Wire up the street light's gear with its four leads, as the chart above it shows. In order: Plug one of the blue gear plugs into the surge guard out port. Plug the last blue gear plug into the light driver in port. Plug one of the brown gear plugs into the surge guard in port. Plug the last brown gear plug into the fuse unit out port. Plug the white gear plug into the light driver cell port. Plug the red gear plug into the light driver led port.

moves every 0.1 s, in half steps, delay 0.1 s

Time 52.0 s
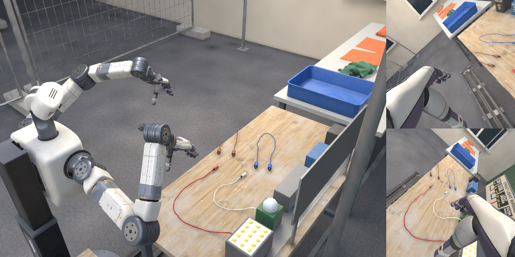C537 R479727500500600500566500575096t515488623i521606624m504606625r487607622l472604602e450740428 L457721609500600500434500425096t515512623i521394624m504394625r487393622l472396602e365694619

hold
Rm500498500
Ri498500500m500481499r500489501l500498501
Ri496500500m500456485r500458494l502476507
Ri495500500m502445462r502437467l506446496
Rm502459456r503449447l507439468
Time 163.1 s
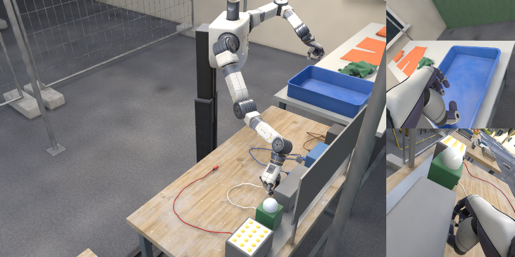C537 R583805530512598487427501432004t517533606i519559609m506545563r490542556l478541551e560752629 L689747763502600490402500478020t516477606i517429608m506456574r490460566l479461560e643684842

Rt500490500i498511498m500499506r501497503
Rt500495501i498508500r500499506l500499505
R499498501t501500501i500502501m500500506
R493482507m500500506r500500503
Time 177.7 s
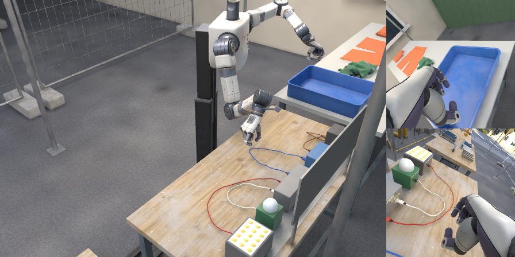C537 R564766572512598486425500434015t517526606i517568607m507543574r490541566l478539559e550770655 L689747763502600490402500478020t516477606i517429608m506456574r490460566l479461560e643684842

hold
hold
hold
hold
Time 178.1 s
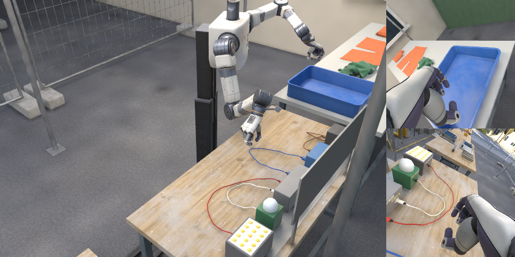C537 R564766572512598486425500434015t517526606i517568607m507543574r490541566l478539559e550769655 L689747763502600490402500478020t516477606i517429608m506456574r490460566l479461560e643684842

hold
hold
hold
hold
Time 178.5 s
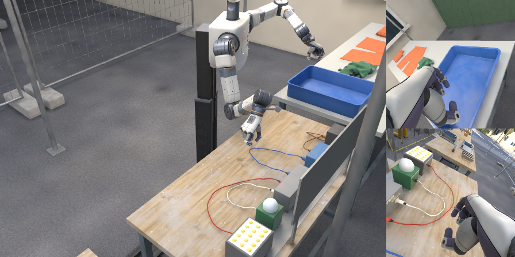C537 R564766572512598486425500434015t517526606i517568607m507543574r490541566l478539559e550769655 L689747763502600490402500478020t516477606i517429608m506456574r490460566l479461560e643684842

done
